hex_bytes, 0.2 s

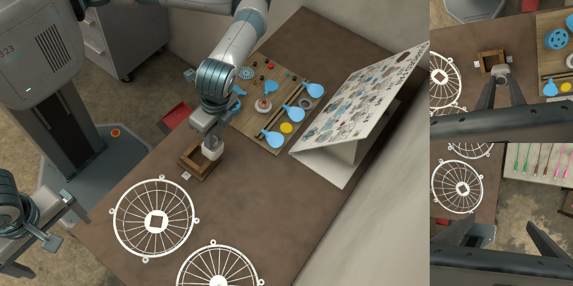R -295 716 164, 0 100 0, -63 0 -78, 128. L 18 823 474, 0 100 0, 63 0 77, 27. Base. Camera 952, 3 87 49, 100 -3 0

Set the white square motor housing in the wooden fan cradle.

801805802800800800000805781802800800800FE4800800800
